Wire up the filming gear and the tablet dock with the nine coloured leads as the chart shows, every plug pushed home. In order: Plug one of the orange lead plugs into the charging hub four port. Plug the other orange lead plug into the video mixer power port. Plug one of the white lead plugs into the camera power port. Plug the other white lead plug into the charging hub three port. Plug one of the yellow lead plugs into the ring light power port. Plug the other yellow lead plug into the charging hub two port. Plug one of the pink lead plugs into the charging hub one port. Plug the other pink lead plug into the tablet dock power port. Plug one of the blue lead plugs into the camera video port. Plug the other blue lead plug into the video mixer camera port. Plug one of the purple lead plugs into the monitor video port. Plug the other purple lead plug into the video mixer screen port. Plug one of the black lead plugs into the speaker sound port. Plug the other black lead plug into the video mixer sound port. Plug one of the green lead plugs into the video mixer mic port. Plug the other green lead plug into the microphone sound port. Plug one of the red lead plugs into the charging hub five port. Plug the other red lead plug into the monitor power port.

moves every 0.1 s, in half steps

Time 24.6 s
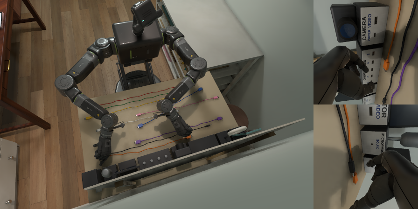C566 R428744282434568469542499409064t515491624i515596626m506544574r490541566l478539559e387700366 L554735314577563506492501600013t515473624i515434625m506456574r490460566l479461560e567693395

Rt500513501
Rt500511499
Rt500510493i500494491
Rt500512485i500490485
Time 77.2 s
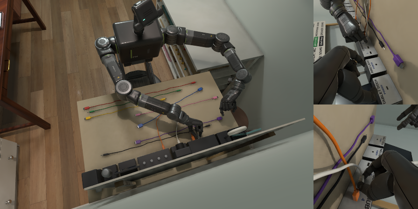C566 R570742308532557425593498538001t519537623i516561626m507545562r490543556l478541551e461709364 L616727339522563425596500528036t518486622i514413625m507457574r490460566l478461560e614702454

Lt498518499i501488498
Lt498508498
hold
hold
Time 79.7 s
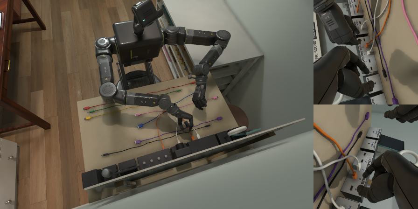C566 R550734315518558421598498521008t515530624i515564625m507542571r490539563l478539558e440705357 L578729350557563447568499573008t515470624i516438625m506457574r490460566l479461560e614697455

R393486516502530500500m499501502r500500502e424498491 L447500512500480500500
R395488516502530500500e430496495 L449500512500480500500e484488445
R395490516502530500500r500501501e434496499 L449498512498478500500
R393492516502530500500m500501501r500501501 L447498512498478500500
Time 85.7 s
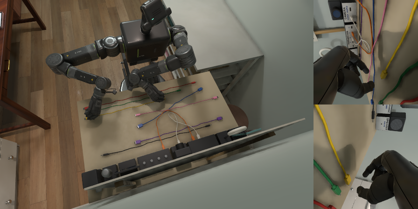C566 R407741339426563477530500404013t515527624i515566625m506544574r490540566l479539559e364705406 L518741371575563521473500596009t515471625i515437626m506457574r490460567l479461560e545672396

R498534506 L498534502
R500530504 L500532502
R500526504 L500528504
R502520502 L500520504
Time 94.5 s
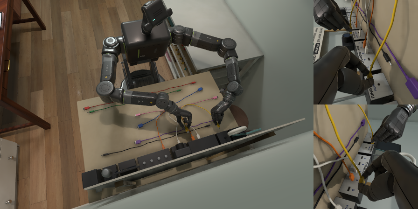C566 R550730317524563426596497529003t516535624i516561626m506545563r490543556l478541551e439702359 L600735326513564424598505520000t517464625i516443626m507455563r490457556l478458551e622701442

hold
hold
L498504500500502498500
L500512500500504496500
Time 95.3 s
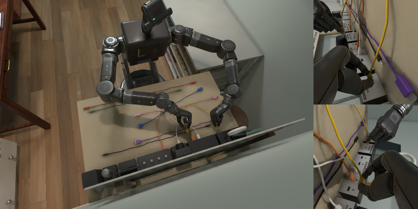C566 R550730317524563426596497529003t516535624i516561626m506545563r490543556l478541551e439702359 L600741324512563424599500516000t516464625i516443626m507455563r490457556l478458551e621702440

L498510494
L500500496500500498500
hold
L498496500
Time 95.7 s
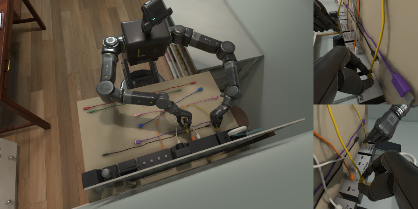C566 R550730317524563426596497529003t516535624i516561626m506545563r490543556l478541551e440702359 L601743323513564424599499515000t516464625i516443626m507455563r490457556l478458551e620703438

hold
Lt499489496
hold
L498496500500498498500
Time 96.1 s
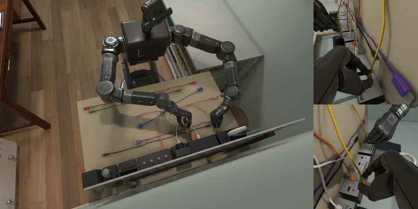C566 R550730317524563426596497529003t516535624i516561626m506545563r490543556l478541551e440702359 L601743323513564424599499516000t515464624i516443626m507455563r490457556l478458551e620703438

L496496498498496498500
L496496494498496498500
L500498492498496496500
L500498492
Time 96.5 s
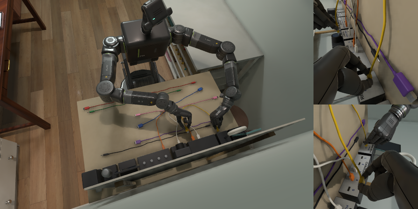C566 R550730317524563426596497529003t516535624i516561626m506545563r490543556l478541551e440702359 L601743322516563424598497518000t514464624i516443626m507455563r490457556l478458551e620703438

L500498494
L500496494500502500500
L502496494t502490497i502511496
L500496494t501488496i502513495
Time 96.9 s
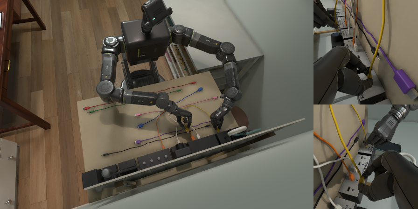C566 R550730318524563426596497529003t516535624i516561626m506545563r490543556l478541551e440702359 L602743320516563424598497518000t515464624i516443626m507455563r490457556l478458551e619703436

Lt502486496i503515495
L500498496t501484495i503517494
Lt501482494i503519493
Lt501481493i503521491
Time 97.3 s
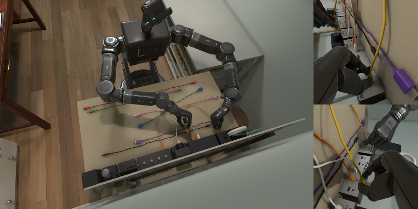C566 R550730318524563426596497529003t516535624i516561626m506545563r490543556l478541551e440702359 L602743320515563424598497517000t516463624i516443626m507455563r490457556l478458551e619703436

Lt501480492i504522490
Lt502477490i505525488
L500496494t502472487i505529485
L500496492t502471487i505530485
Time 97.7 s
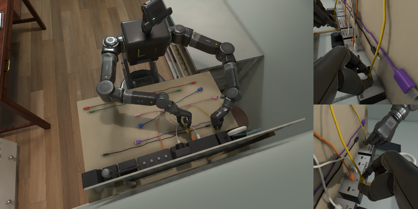C566 R550730318524563426596497529003t516535624i516561626m506545563r490543556l478541551e440702359 L602743320515563424598497517000t516463624i517444626m507455563r490457556l478458551e618703435

L500496490500498500500
hold
L500498490500496500500
L502498490498496498500
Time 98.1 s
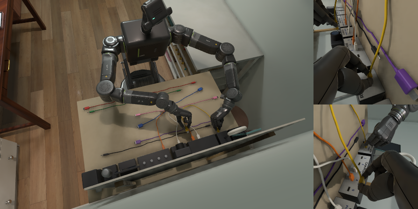C566 R550730318524563426596497529003t516535624i516561626m506545563r490543556l478541551e440702359 L602743319516564425598497519000t516463624i516444626m507455563r490457556l478458551e618703435

L502498490496500498500
L504498492494504498500
L506498492496506500500
L506496490500506500500
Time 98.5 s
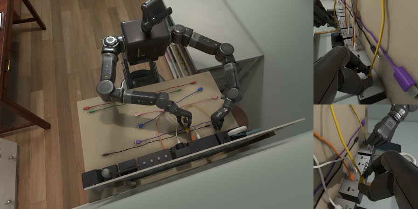C566 R550730318524563426596497529003t516535624i516561626m506545563r490543556l478541551e440702359 L602743319515562423599497516000t516463624i516443626m507455563r490457556l478458551e618704435

L504494490504502500500
L500494490506496500500
L498496492502492500500
L496496492498490500500
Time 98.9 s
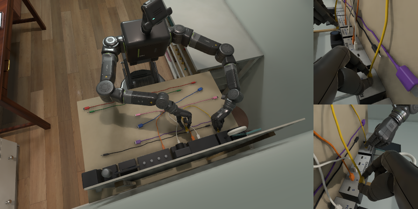C566 R550730317524563426596497529003t516535624i516561626m506545563r490543556l478541551e440702359 L602743318516564425598497518000t516463624i516443626m507455563r490457556l478458551e617703433

L500498494496494500500
L502498494496500498500
L502498492496502498500
hold
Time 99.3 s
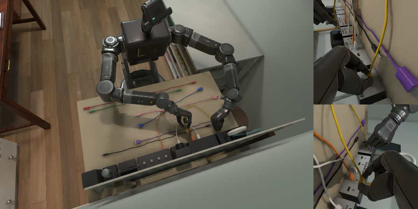C566 R550730318524563426596497529003t516535624i516561626m506545563r490543556l478541551e440702359 L602743318516563424598497518000t516463624i516443626m507455563r490457556l478458551e617704433

hold
L502498494t501479491i504524489
L500498496t500493498i501509498
L500498500500500500500t500501500i500499500
L500498502t500501500i500499500
L498498506t500502500i500499499
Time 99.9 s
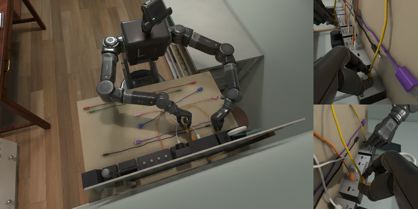C566 R550730317524563426596497529003t516535624i516561626m506545563r490543556l478541551e440702359 L602743318516563424598497518001t516464624i516441627m507455563r490457556l478458551e618704434

L496496510t500502500i500498500
R506496502 L495494514t500504500i499497500
R516500503 L493492516i499497500
R538502508 L493486516t500501500m500500502r500501502l500501501
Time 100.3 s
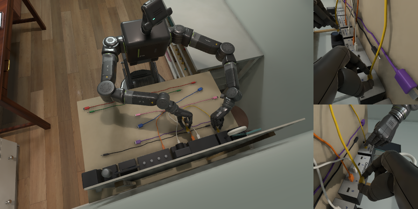C566 R552730317524563426596497529003t516535624i516561626m506545563r490543556l478541551e441702359 L602742320516563424598497518006t516468624i516439626m507455563r490457556l478458551e619703436

R558506508 L495478516i500499499m500503504r500503503l501503503
R576508511 L503468520t499499500i500500499m500501507r500502506l501502505
R582514511498500502500t502510497i501490497e587502516 L511462528500498502500m500500504r500501504
R572522507t502512496i501488496e579506517 L526460541500496502500t499500500i500501500m500500503r500500503l500500503
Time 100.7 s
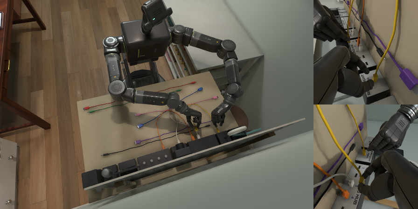C566 R567733319524563426596498529003t516535624i516561626m506545563r490543556l478541551e457703361 L603737324516563424598497519005t515467624i516438625m507457569r490459561l479461555e621701441

R556530500t502514495i502486495e563516519 L542460552500496502500m500500502r500500502l500499503
R532532493t501516495i502484495 L560464554500494502500r500500502l500500503
R518530491t502518494i503482494 L570468553500492502500m500500502r500500502l500500502e514494551
R506524488t501515495i502484495 L566478547500492502500m500500502r500500502l500500502e510496540
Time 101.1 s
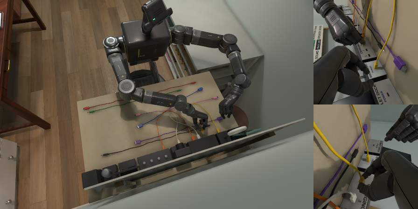C566 R576739318523563426596498529003t516535624i516561626m506545563r490543556l478541551e466706364 L613730334518563425597499523005t515467624i516439626m507457570r490459563l478460558e625699452

R502516490500498498500t501509497i501490497 L555482536498494502500m500500502r500500502e507500530
R498506492t501508498i501491497 L537486527m500500502r500500502l501500501
R498502496 L521490519500498500500m499500502
L508492508m499499502
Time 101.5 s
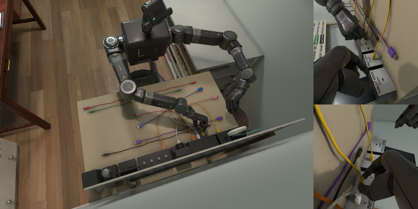C566 R577742316524563426596498529004t516534624i515561626m506545563r490543556l478541551e468708365 L624727342520563425596500526004t515467624i516439626m507457573r490460565l479461560e626699458

L500494502500498500500
hold
hold
R498496500500500502500
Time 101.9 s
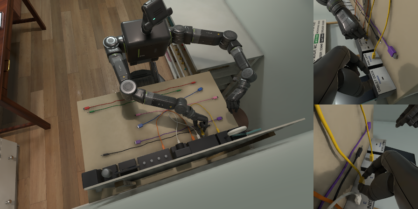C566 R577742316524563426596498530004t516534624i515561626m506545563r490543556l478541551e468708365 L624727342521563425596500527005t515467624i516439626m506456574r490460566l479461560e626699458

R500496498502500504500
R502496496504500504500
R502496494502500504500
R498496492
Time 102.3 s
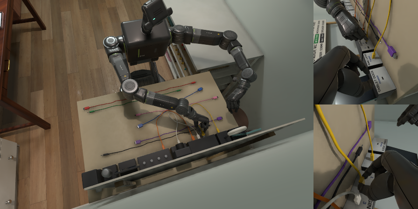C566 R578742314522565427596500529004t516534624i515561626m506545563r490543556l478541551e470707366 L624727342521563425596500527005t515467624i516439626m506456574r490460566l479461560e626699458

R498496492
R496496492
R496498492500498500500
Rt500511496i502490497
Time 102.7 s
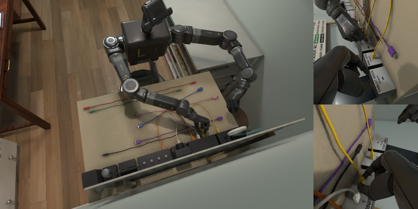C566 R578742313523565427595501530004t516534624i515560625m506545563r490543556l478541551e471707366 L624727342521563425596500527005t515467624i516439626m506456574r490460566l479461560e626699458

R496498494t500513496i502488497
Rt499514495i502486496
Rt499516494i502484494
Rt500517494i503481493
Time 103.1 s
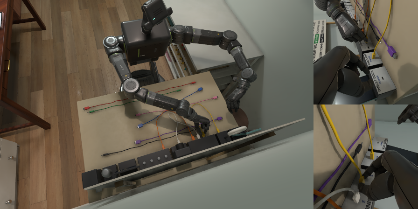C566 R578742313523565428595501531003t516535624i515561626m506545563r490543556l478541551e472707366 L624727342521563425596500527005t515467624i516439626m506456574r490460566l479461560e626699458

Rt501519493i504480492
Rt501522491i504477490
R494500490498500500500t502527488i505472487
R495500486496498498500
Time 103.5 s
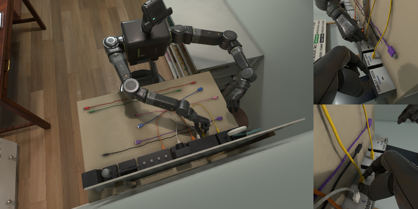C566 R578742312523565427595501531002t516536624i515560625m506545563r490543556l478541551e472707367 L624727342521563425596500527005t515467624i516439626m506456574r490460566l479461560e626699458

R495502482494498498500t502528488
R493502482494500498500t501527488i505472487
R493502482494502500500
R493502482496504500500
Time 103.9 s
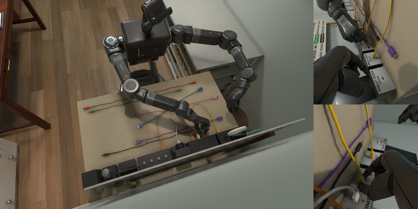C566 R578742311525562426595500532002t517536624i517560626m506545563r490543556l478541551e472708367 L624727342521563425596500527005t515467624i516439626m506456574r490460566l479461560e626699458

R491504482496502500500
R489502484496498500500
R489502482498494500500
R489500480502494500500
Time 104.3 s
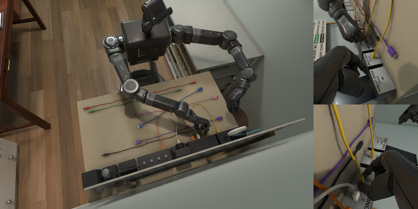C566 R578742310527561426594501535001t517537623i517561626m506545563r490543556l478541551e471709366 L624727342521563425596500527005t515467624i516439626m506456574r490460566l479461560e626699458

R491500480504500502500
R493500480504506502500
R495500480500510502500t501525489i504470486
R495502482498512500500
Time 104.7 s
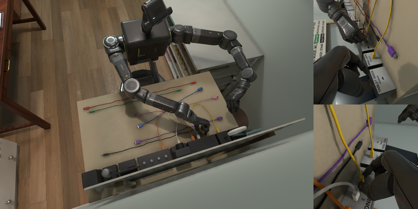C566 R578742310526564427594500534001t518537623i517561626m506545563r490543556l478541551e473709367 L624727342521563425596500527005t515467624i516439626m506456574r490460566l479461560e626699458

R493502482496508500500
R491502482494502500500
hold
R491502482496500498500
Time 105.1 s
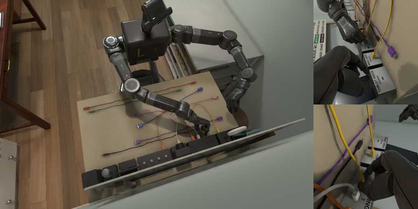C566 R578742310525562426595501532001t518537623i516561626m506545563r490543556l478541551e473708367 L624727342521563425596500527005t515467624i516439626m506456574r490460566l479461560e626699457

hold
R491502482498502500500
hold
R498498500500500500500t500520492i504477491
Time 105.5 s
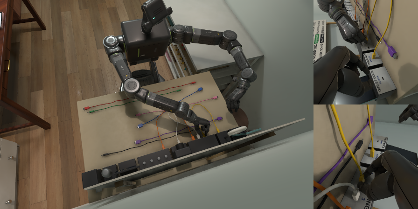C566 R578742310526562426594500533001t518537623i516561626m506545563r490543556l478541551e473709367 L624727342521563425596500527005t515467624i516439626m506456574r490460566l479461560e626699457

R496500494t500507498i501492498
R495500486498502500500t500499500i499500500
R492500490i497501500
R496500498t499498500i499501499
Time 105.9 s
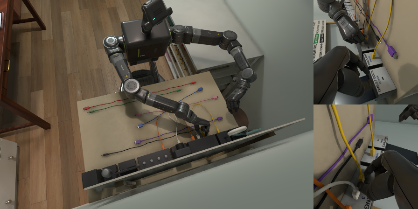C566 R578742309526562426594501533003t519537623i515564626m506545563r490543556l478541551e473709367 L624727342521563425596500527005t515467624i516439626m506456574r490460566l479461560e626699458

R498498506500500500500t499497500i500501499
R498496510t500497500
R498496512t500497500
R495496514
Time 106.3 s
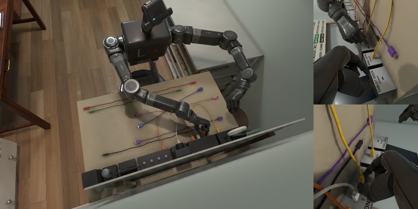C566 R579742310525562426594501533006t518534623i515565625m506545563r490543556l478541551e472708367 L624727341521563425596500527005t515467624i516439626m506456574r490460566l479461560e626699458

R493492516i500499500
R493488516t501499500
R491480516t500499500m500500502r500499502l500499501
R487472518500504498500t499498501m500499505r500498504l501499503
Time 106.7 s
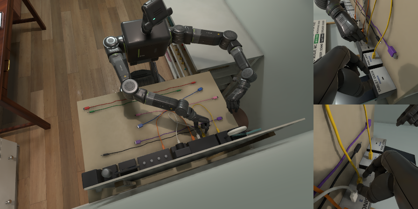C566 R578740313526562426594501533008t518532623i515564625m506545563r490543556l478541551e470707366 L624727342521563425596500527005t515467624i516439626m506456574r490460566l479461560e626699458

R473462521502510498500t498498501m500497506r500497505l501498506
R461460526502516500500t498498501m500500505r500499506
R445466526502526500500t498499500m500500503
R435474519504532498500m500500502r500500504l500500502
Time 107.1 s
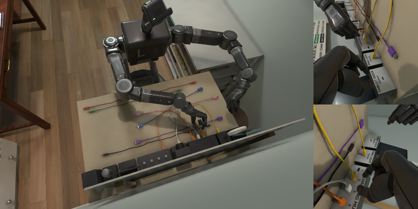C566 R570733318517562424598500522009t516530624i515564625m507544569r490541563l478539557e462703363 L624727342521563425596500527005t515467624i516439626m506456574r490460566l479461560e626699458

R430480509504538496500t499500500m500500502r500500502e460486490
R430484501504538498500m500500502r500500502l500500502
R436486499504536498500m500500502r500500502
R442488500502532498500m500500502
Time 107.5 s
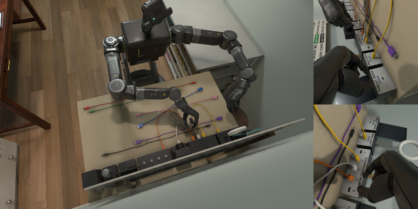C566 R555730318498564424600497496009t515530624i515564625m507543571r490541565l478539559e454700361 L624727342521563425596500527005t515467624i516439626m506456574r490460566l479461560e626699458

R458490502502522500500m500500502l501500501
R472492505502514500500m500500502
R486496503
R494498502
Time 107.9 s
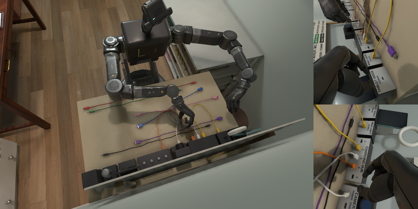C566 R549729319490565425599497484009t515530624i515564625m507543573r490540566l479539559e451700360 L624727342521563425596500527005t515467624i516439626m506456574r490460566l479461560e626699458

hold
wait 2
Rt500495501i499506501
Rt499483502i498519502
Rt500469501i499533500
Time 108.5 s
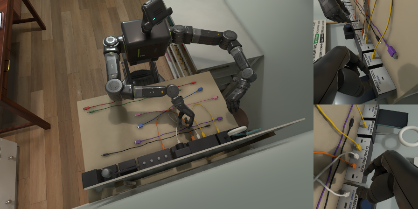C566 R549729319490565425599497484024t515521626i514576627m507543574r490540566l479539559e451700360 L624727342521563425596500527005t515467624i516439626m506456574r490460566l479461560e626699458

Rt500464498i500534497
Rt500473497i501524496
Rt500485497
hold
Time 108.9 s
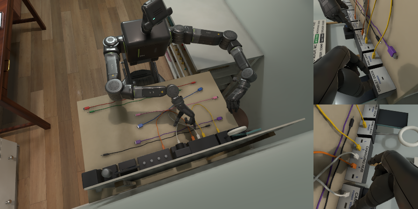C566 R549729319490565425599497484072t515488623i515606623m507543574r490540566l479539559e451700360 L624727342521563425596500527005t515467624i516439626m506456574r490460566l479461560e626699458

hold
R492498504500504500500t500502501i500492502 L496498506500496500500t500503500i499497500
R484500507500508500500t500508501i500488502 L494500510500492500500t500506500i499494500
R472500511500514500500t500511501i500487501 L489500516500482498500
R461502514502518500500t500514501i500487495 L487502520500474498500
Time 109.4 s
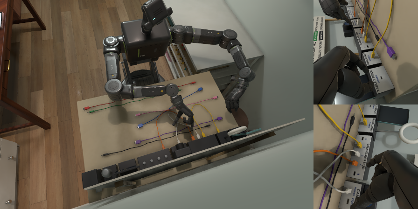C566 R546729320485565426598497478061t515493624i515595625m507543574r490540566l479539559e450700360 L624728343526563427594500534012t515472624i515435625m506456575r490460566l479461560e626699461

R451504520504524498500i500488489 L483504525500468500500
R445506522502526498500i501487483e486496497 L481506527500466500500
R443506522502528498500t500501497i501490487 L479506529500464500500
R443502522504528498500t501504494i502490493 L479504527500462500500
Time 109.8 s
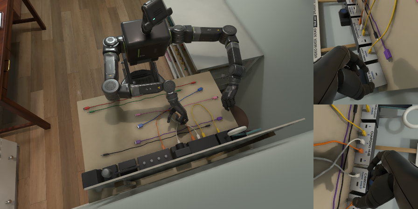C566 R535731324473567431592496461041t515504625i516577609m507543574r490540566l479539559e446700360 L621729349543563436583500555013t515473624i515433626m506456575r490460566l479461560e627698469

R443500522504530498500t501510486i502490498 L479502527500462500500
R443500522504530500500t501511484i501495500 L481500529500462500500e500492508
R443498522502530500500t500510487i500495500 L483500527500462500500
R443496522502528500500t501509493i500497500 L483498525500460500500
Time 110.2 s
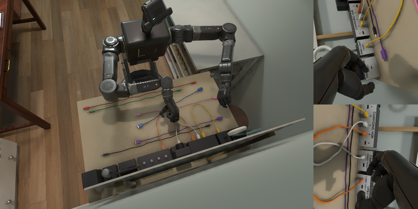C566 R522731329460569439582496442025t516516609i517569608m507543574r490540566l479539559e443700359 L618730355559563450565500576013t515473624i515433626m506456575r490460566l479461560e627696472

R443498522504528500500t501509498 L483500525500460500500
R443498522504530498500t500505499 L483498525498462500500
R443498522504530498500t500504499i501494498m500500499r500500498l500500499 L483498527498462500500
R443498522502528500500t500499500i500499500m500500501r500500499l500500501e490482502 L483500527500462500500
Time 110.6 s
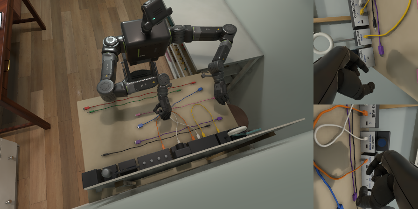C566 R512731333451571449570497428016t517524606i517566608m507543574r490540566l479539559e440700359 L616731360569563465545500589013t515473624i515433626m506456575r490460566l479461560e627696468

R443498522502528500500t501503500r500499500l500500501e488460504 L481500525500462500500
R441500522504530500500t500503499i500499499m499500500r500500501l501500500e484454503 L483502525500462500500
R441508522504530498500t500509498i501493497m500500497r500500498l500500497e484458505 L483508527502462500500
R443516520504528498500t500501500i500501500m500501500r500501500l500500499e482464505 L483512525502462500500
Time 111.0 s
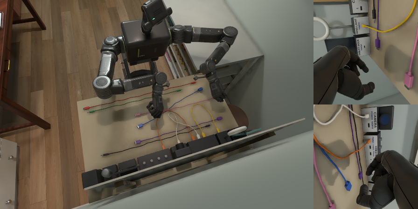C566 R498733338441572464551498414010t517528605i518563606m506543573r490540566l479539559e436692360 L612732368576563488515500599013t515473624i515433626m506456575r490460566l479461560e626695460

R443520520504528498500t500500501r500500501e484464507 L483514525500462500500
R443528520504528500500l500500502e486472505 L485518525500462498500
R447524518502526500500m500500501r500500501e488474506 L485516523500466498500e486492451
R453522516502522498500e488480506 L487516522502472500500
